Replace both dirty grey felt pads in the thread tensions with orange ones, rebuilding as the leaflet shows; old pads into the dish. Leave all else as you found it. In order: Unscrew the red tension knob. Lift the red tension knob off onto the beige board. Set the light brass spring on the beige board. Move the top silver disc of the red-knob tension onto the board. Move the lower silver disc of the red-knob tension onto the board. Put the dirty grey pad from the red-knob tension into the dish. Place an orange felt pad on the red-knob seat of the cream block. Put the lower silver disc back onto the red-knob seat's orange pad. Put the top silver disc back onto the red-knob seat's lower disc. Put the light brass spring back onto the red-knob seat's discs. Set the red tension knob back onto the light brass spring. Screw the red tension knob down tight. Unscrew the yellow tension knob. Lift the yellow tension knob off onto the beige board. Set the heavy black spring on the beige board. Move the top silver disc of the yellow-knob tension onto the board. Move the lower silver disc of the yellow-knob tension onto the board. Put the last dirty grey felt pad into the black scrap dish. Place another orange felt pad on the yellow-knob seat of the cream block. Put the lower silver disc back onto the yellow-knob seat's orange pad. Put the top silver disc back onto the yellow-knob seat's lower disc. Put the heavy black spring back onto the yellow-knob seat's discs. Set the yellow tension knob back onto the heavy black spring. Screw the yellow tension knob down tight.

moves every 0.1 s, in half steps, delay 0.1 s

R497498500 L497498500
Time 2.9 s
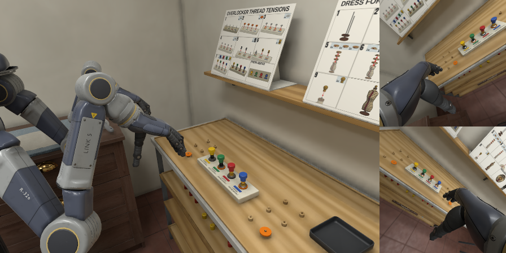C524 R469581397500600500589500545096t515488623i521606624m504606625r487607622l472604602e429595349 L435589484500600500411500455096t515512623i521394624m504394625r487393622l472396602e374604475

B503500500
B511500499
B521499499
B531499499
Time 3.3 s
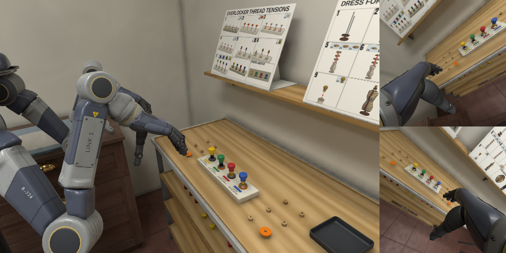C524 R473580398500600500590500545096t515488623i521606624m504606625r487607622l472604602e433595351 L439588486500600500410500456096t515512623i521394624m504394625r487393622l472396602e379604477

L505504504 B540499498
B547499497
B551499497
B552499498
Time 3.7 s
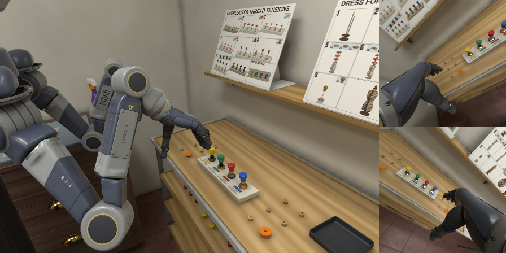C524 R489581405500600500590500544096t515488623i521606624m504606625r487607622l472604602e446595356 L456589493500600500410500456096t515512623i521394624m504394625r487393622l472396602e392604482

B551499498
B548499497
B544499497
B537499498
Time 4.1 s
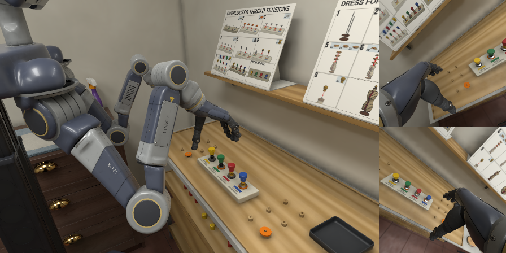C524 R509581413500600500590500543096t515488623i521606624m504606625r487607622l472604602e466595365 L477589501500600500410500457096t515512623i521394624m504394625r487393622l472396602e413604492

B528499499
B518499499
hold
hold
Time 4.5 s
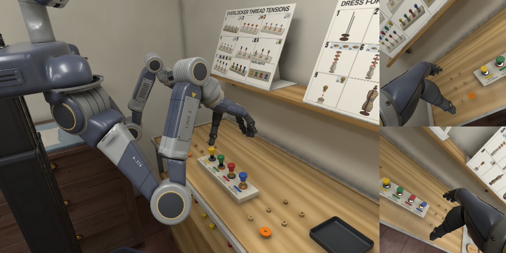C524 R520581417499600500590500543096t515488623i521606624m504606625r487607622l472604602e478595370 L487589505499600500410499457096t515512623i521394624m504394625r487393622l472396602e426604497

hold
hold
hold
hold
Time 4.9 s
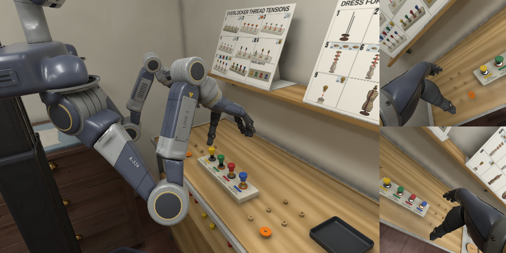C524 R519581417500600500590500543096t515488623i521606624m504606625r487607622l472604602e477595370 L486589505500600500410500457096t515512623i521394624m504394625r487393622l472396602e425604497

hold
hold
hold
R497490500e500490500 L497490500e500490500
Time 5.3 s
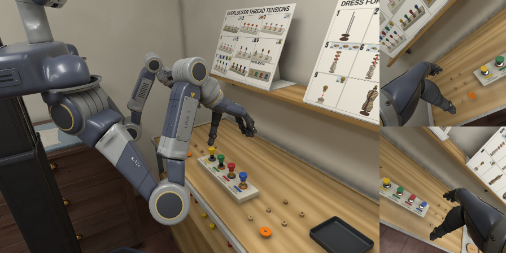C524 R519581417500600500590500543096t515488623i521606624m504606625r487607622l472604602e478595370 L486589505500600500410500457096t515512623i521394624m504394625r487393622l472396602e426604497

R499474502e500474500 L499474502e500474500
R499462502e500462500 L499462502e500462500
R497460500e499462502 L497462500e497462500
R497470500e499472502 L497472500e497470500
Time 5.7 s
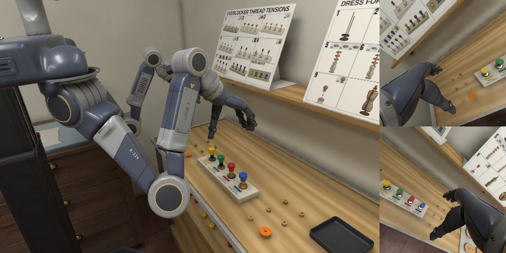C524 R519574417500600500590500543096t515488623i521606624m504606625r487607622l472604602e478588370 L487581505500600500410500457096t515512623i521394624m504394625r487393622l472396602e426597497

R497486500 L497486500
hold
hold
hold
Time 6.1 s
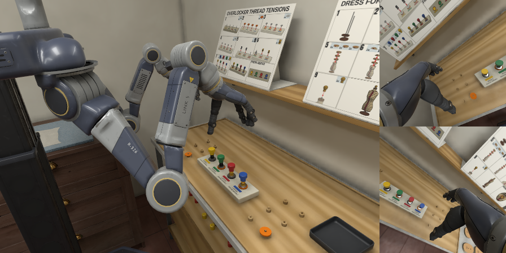C524 R519572417500600500590500543096t515488623i521606624m504606625r487607622l472604602e477587370 L486580505500600500410500457096t515512623i521394624m504394625r487393622l472396602e425595497

hold
hold
Ri499500500m500493500r500499500
Ri497500500m500467494r500480501l501492504
Ri495500500m501444473r501448487l503463506
